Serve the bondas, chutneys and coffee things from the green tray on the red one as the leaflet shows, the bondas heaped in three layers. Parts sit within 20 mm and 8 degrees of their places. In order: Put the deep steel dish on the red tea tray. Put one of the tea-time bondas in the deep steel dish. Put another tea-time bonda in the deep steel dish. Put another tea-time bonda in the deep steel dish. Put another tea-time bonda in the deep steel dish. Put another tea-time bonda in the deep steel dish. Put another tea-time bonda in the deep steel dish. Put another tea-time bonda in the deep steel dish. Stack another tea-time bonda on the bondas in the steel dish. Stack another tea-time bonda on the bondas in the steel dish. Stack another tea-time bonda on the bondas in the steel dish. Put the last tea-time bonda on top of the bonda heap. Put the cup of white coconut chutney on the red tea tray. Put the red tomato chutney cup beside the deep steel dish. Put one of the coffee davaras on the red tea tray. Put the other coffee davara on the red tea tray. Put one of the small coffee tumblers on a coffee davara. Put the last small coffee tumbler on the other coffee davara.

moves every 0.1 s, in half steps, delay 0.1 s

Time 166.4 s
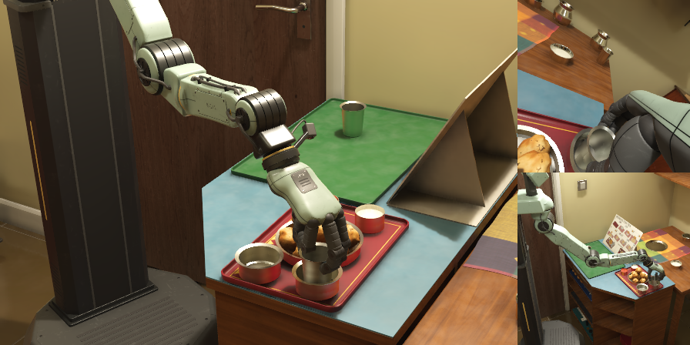C526 R520696563500600500560500420050t520519649i531589650m508588650r487551567e450642656

R500494500i500501500m500501500
R500480500t500496500i500504500m500504500
R500464504t500493500i500508500m500509500r500498505
R502444517t500491500i500511500m500512500r500499506
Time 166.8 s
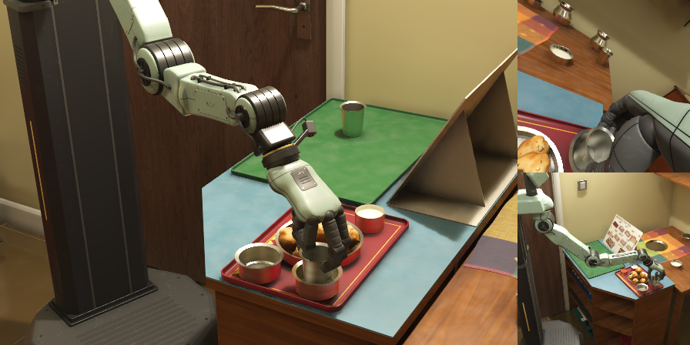C526 R520693563500600500560500420056t520517649i531592650m508591650r487551567e450642656

R506432533t500491500i500511500m500511500r500499506
R513440562t500495500r500499507
R517460588t500498500r500499506
R519482600r500499505
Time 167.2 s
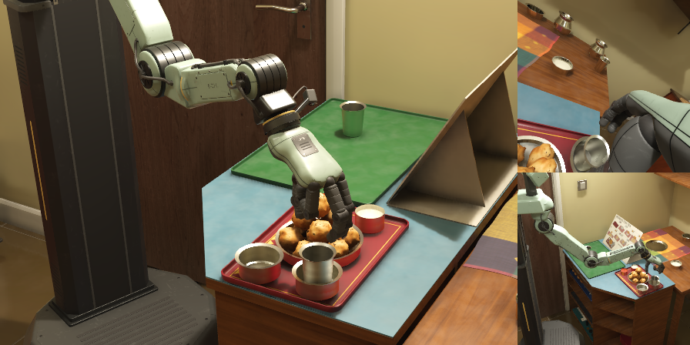C526 R522680574500600499560499420077t520508649i531604650m508604650r487549576e450647663

R522494604
R521500606
R521502606
R521502606
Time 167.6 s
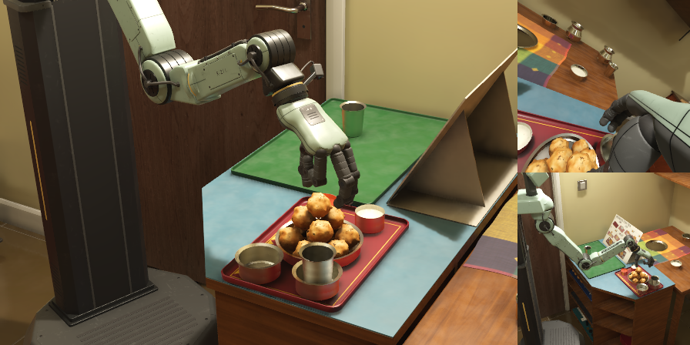C526 R527678600500600499560499420077t520508649i531604650m508604650r487548580e449656677

R521502606
R521502606
R521502606
R521502606
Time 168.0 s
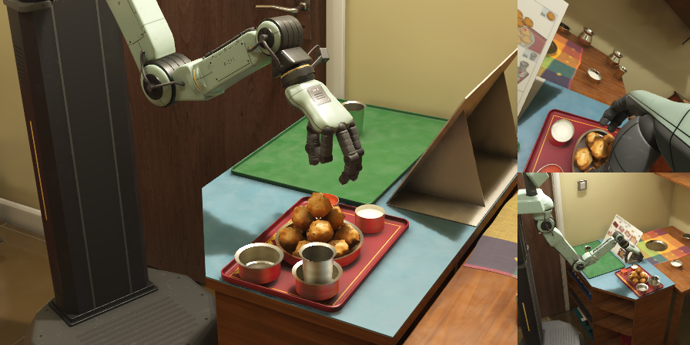C526 R531679620500600499560499420077t520508649i531604650m508604650r487548580e447661689

R521502606
R521500606
R521500606
R522500604
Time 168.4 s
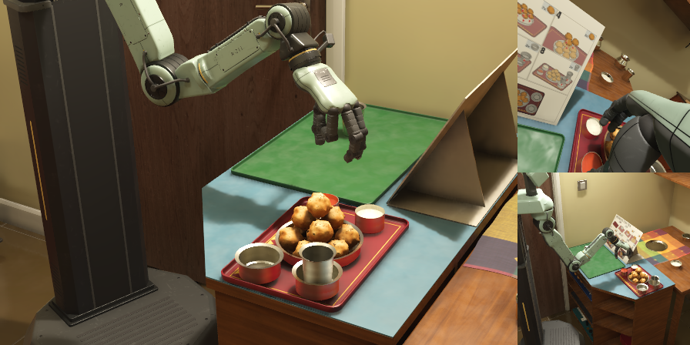C526 R535678644500600499560499420077t520508649i531604650m508604650r487548580e446664699

R522502604
R521502606
R521500606
R519500605
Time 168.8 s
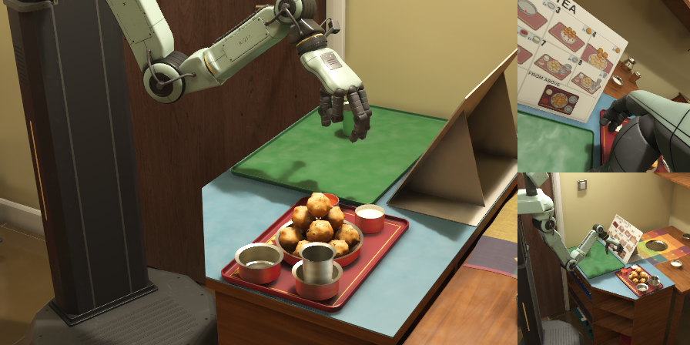C526 R539679667500600500560500420077t520508649i531604650m508604650r487548580e446665708

R520500603
R520500603
R520500603
R522500604
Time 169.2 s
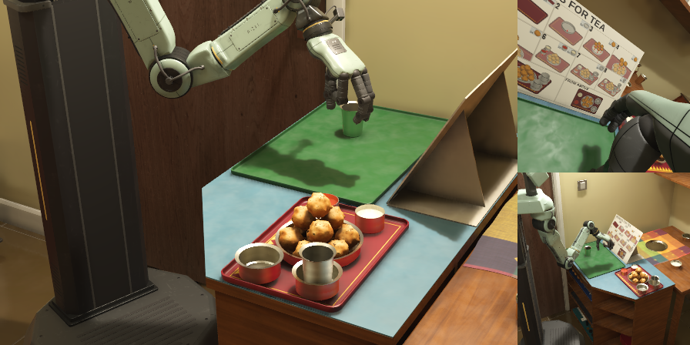C526 R544679693500600500560500420077t520508649i531604650m508604650r487548580e448664716

R522500604
R520500603
R518502602
R520510596
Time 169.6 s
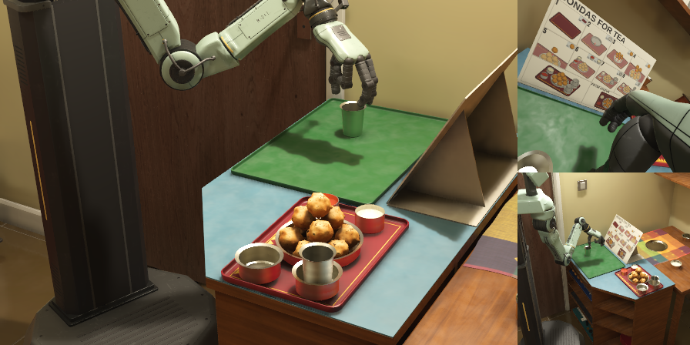C526 R548679714500600500560500420077t520508649i531604650m508604650r487548580e452662724

R517518585
R511526559
R506530531
R502522513
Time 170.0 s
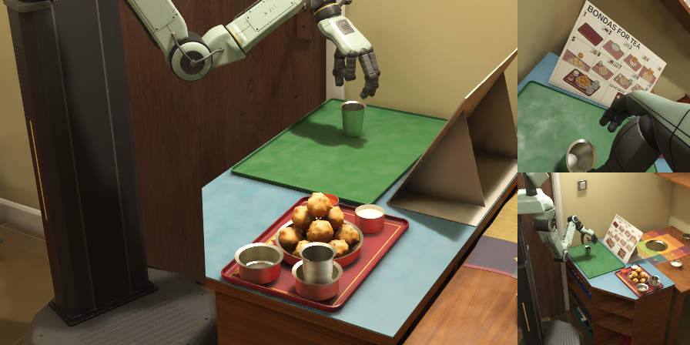C526 R551684730500600500560500420077t520508649i531604650m508604650r487548580e454661729

hold
hold
hold
R500526500t500503500i500496500m500496500
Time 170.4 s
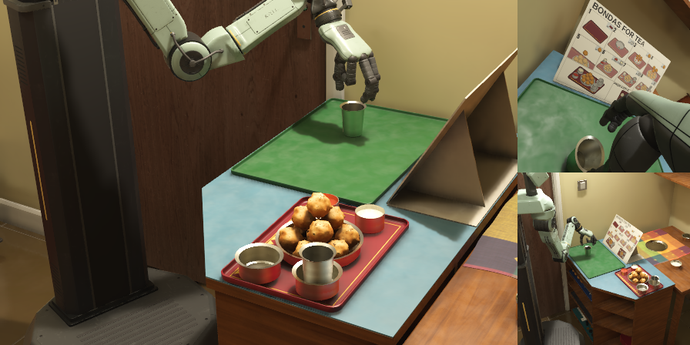C526 R552685731500600500561500420077t520508649i531604650m508604650r487548580e454661729

R500550500t500505500i500495500m500495500
R498554499i500495500m500495500
R500546500t500504500i500495500m500495500
R500528500t500504500i500495500m500495500
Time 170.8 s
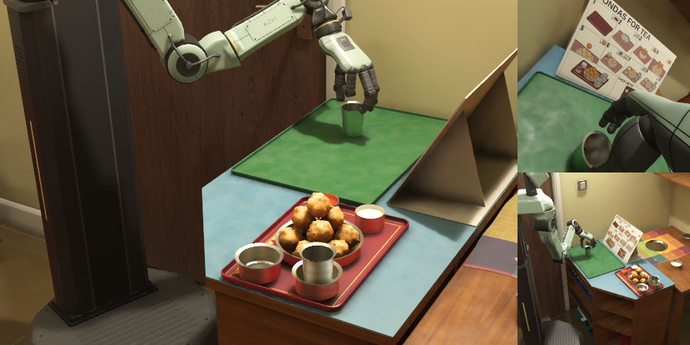C526 R551695731499600500560500420068t520512649i531599650m508599650r487548580e451662729

Rt500504500i500495500m500494500
Rt500504500i500495500m500494500
Rt499504500i500495500m500494500
Rt499504500i500495500m500494500
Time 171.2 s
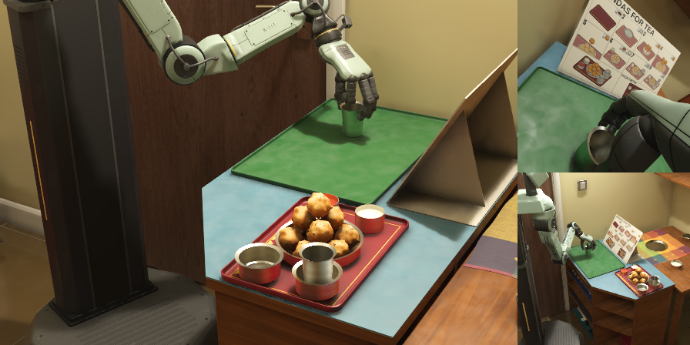C526 R552697731500600500561500420057t520516649i531593650m508592650r487548580e450663728

Rt500504500i500495500m500494500
Rt500504500i500495500m500494500
Rt500499500i500495500m500499500
Rt500502500i500499500m500498499
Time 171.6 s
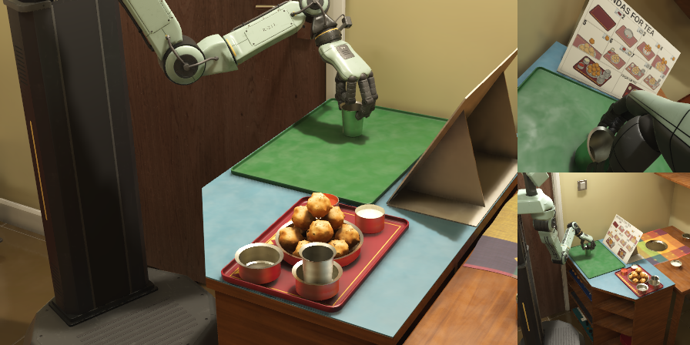C526 R552697731500600500561500420049t519518649i531587650m508586651r487548580e450663728

Rt500507499i499499499m500497498r500500499
Rt501511498i499498499m500495498r500500496
Rt501510499m500496499
Ri500496500m500495499r500500496
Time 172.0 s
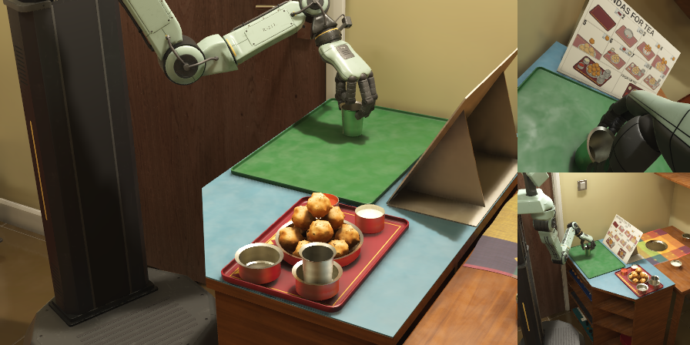C526 R552697731500600500561500420048t520520648i531587650m508586650r487549577e450663728

R498498499r500500497
R500492500t500508499r500500497
R500484500r500501497
R500472500
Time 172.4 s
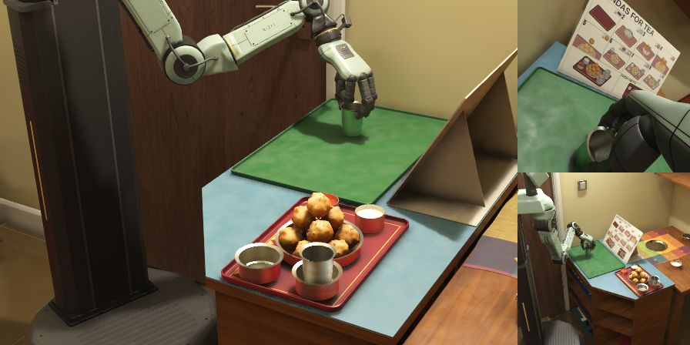C526 R552696731500600500561500420048t520520649i531587650m508586650r487549573e451663729

R500464500r500501497
R500462500
R498464499r500501497
R500478500
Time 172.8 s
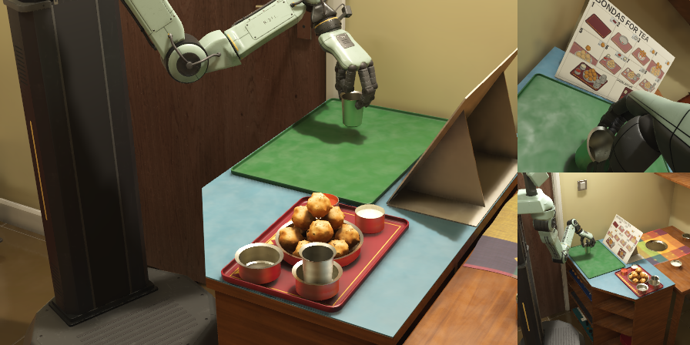C526 R552689731500600500561500420048t520519649i531587650m508586650r487550570e453661729

R500492500
Rr500501499
hold
R501498498
R498484492
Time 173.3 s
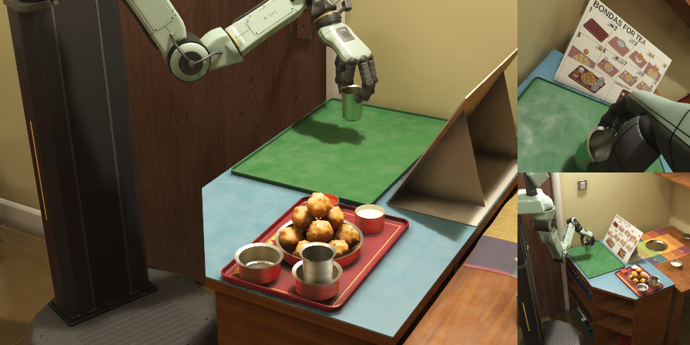C526 R551687731500600500561500420048t520519649i531587650m508586650r487551568e453661729

R494470483
R484466459
R475470433
R467480415500502500500
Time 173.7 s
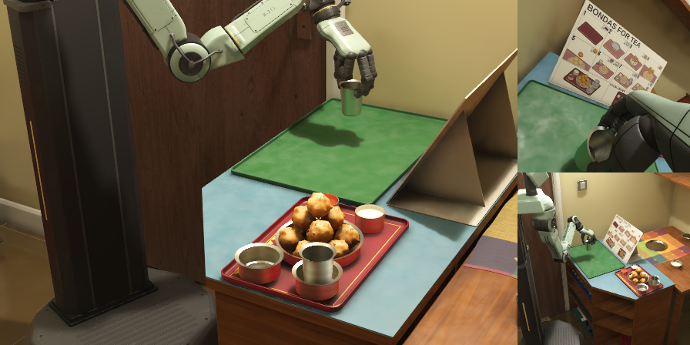C526 R549681724500600500561500420048t520519649i531587650m508586650r487551568e452662726

R463490406
R463496403500502500500
R463498402
R463498402499502502500
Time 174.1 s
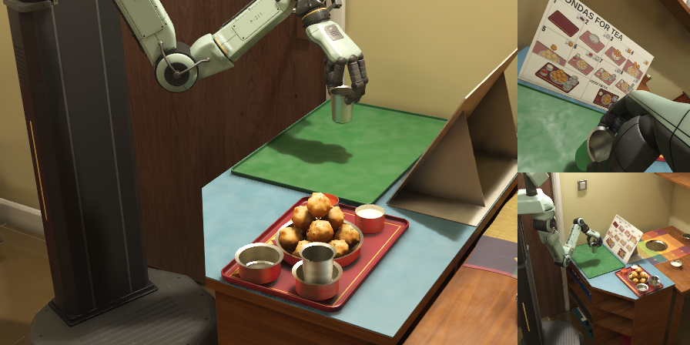C526 R541678703500600501560501420048t520519649i531587650m508586650r487551568e445666718

R464496404
R463496403497504501500
R463496402
R463498403500502500500
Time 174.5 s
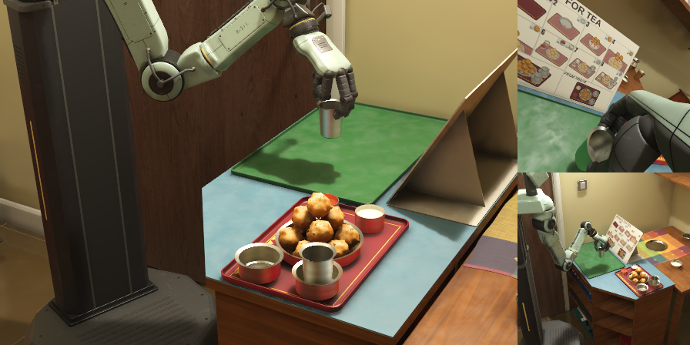C526 R533678681500600501558501419048t519519649i531587650m508586650r487551568e440667711

R463498403500502500500
R463498402
R463496402497504501500
R463496403
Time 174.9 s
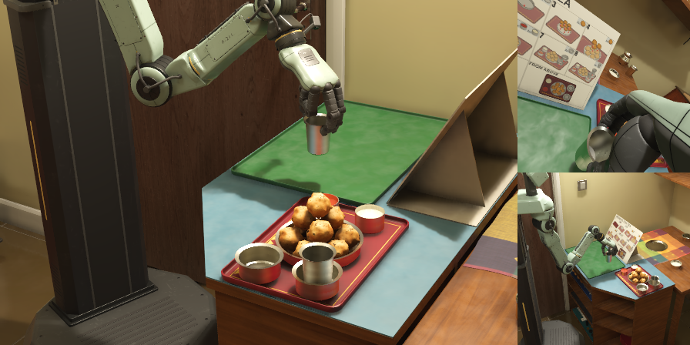C526 R525677659500600501557501418048t519519649i531587650m508586650r487551568e437667705

R464496404498502499500
R465496403498502499500
R463496402498504499500
R463498403
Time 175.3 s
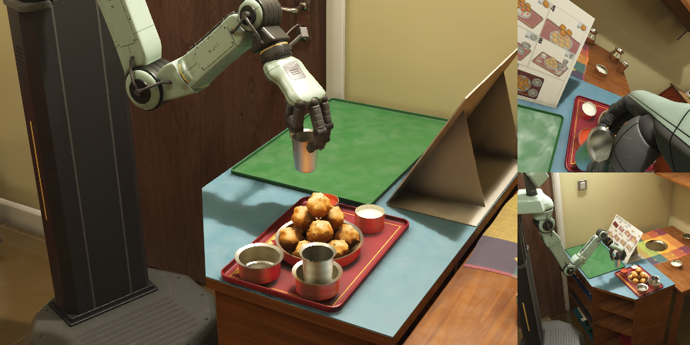C526 R517677637500600501556501417048t520519649i531587650m508586650r487551568e437666697

R463496403
R463496403499502502500
R463496403499504502500
R463498403
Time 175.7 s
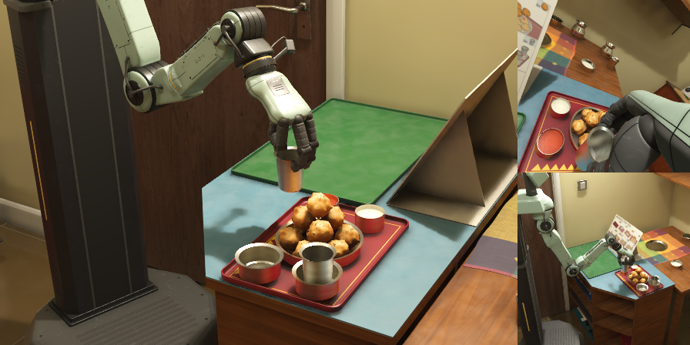C526 R509676615500600501554501416048t519519649i531587650m508586650r487551568e437664687

R464498404498502499500
R465498403
R464502404498502499500
R465520411
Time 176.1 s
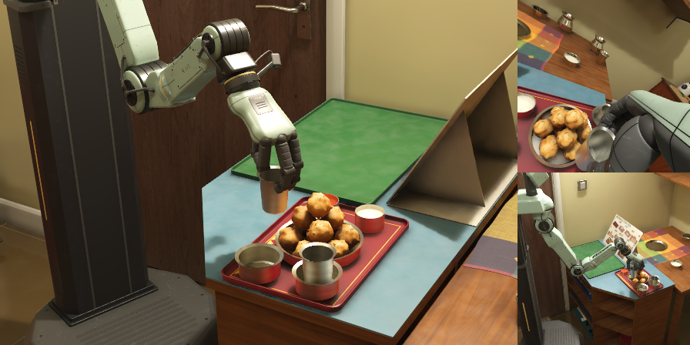C526 R501676593500600501553501415048t520519649i531587650m508586650r487551568e437659675

R471542424497502501500
R481556448
R489564471498502499500
R495560488
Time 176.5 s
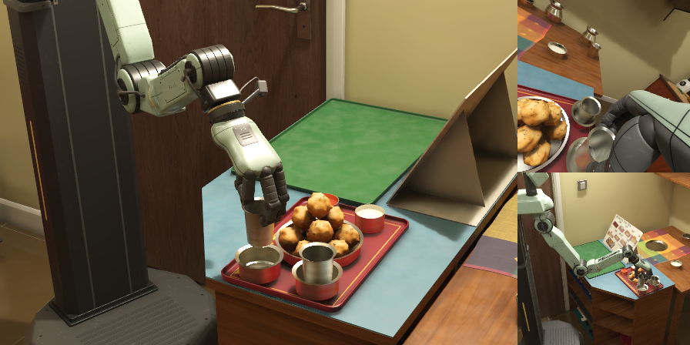C526 R495686578500600501552501415048t519519649i531587650m508586650r487551568e435658671

R499550497
R501536503
R501524503
hold
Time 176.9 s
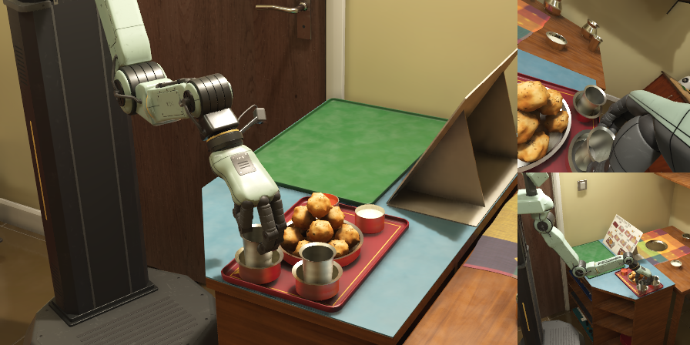C526 R495695577500600501552501415048t519519649i531587650m508586650r487551568e434659673

hold
hold
Rt500506499i500497499m500497499
Rt500502500i500499500m500499500
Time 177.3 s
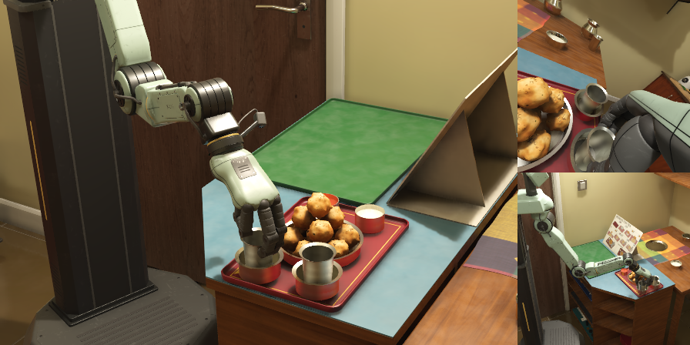C526 R495696577500600501552500415048t519519649i531587650m508586650r487551568e434659673

Rt500499500i500501500m500501500
R500498500
Ri500501500m500501500
R500494500t500499500i500501500m500501500
R500482500t500497500i500503500m500503500
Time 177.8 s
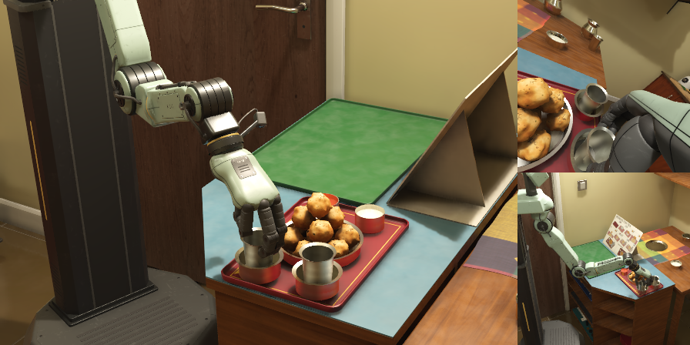C526 R495696577500600501552501415051t519518649i531588650m508588650r487551568e434659673

R499470502t500493500i500508500m500508500r500499503
R495454509t500492500i500511500m500512500r500498507
R490440517t500491500i500512500m500513500r500497508
R479434534i499509500r500498508
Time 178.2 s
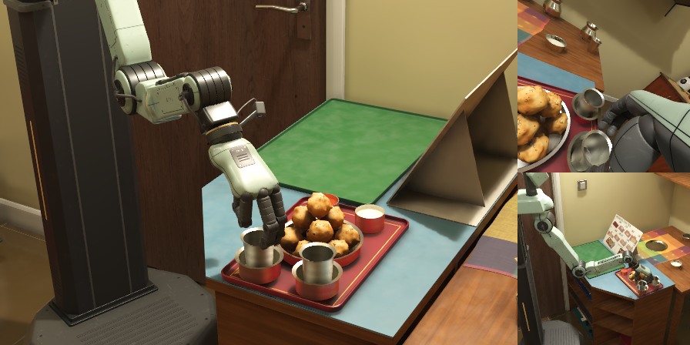C526 R494688579500600500552500415068t519511649i531598650m508598650r487550572e434659673

R468434549t500498500
R462442559t500501500r500500503
R460450563
R465460558r500500501
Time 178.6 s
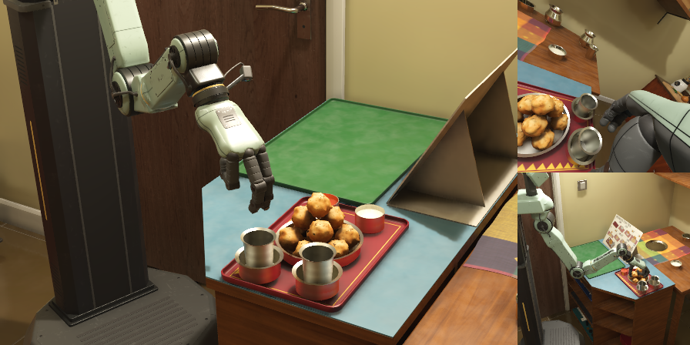C526 R487674590501600499552499415077t519507649i530604650m508604650r487548579e431662678

R470466550
R478474536
R484482525
R490492513
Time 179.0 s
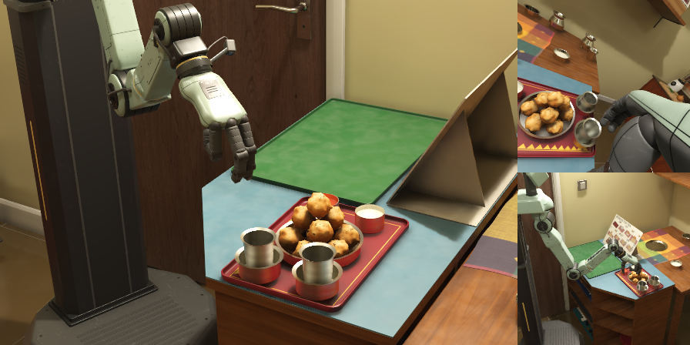C526 R481667600501600500552499415077t519508649i530604650m508604650r487548579e429664682

hold
hold
hold
hold
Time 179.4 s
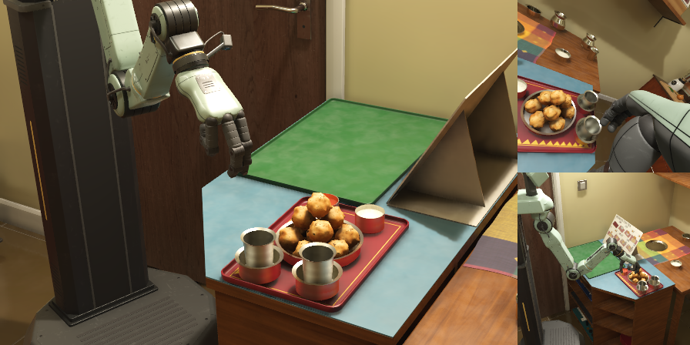C526 R480666601500600500552500415077t519508649i530604650m508604650r487548580e429664681

hold
hold
hold
hold
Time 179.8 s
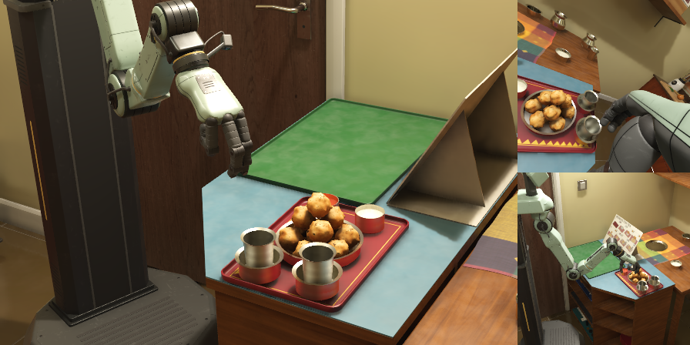C526 R480666601500600501552500415077t519508649i530604650m508604650r487548580e429664681

hold
hold
hold
hold
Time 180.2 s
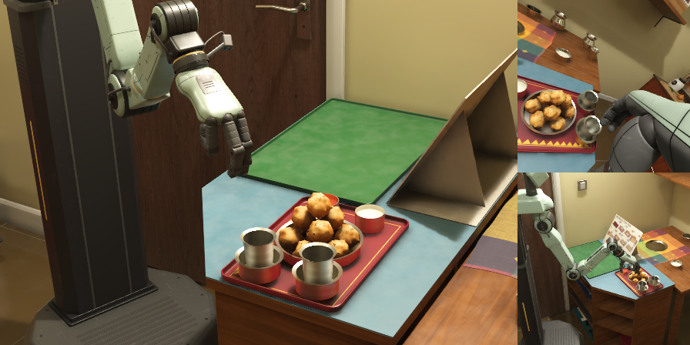C526 R480666601500600501552501415077t519508649i530604650m508604650r487548580e429664681

done
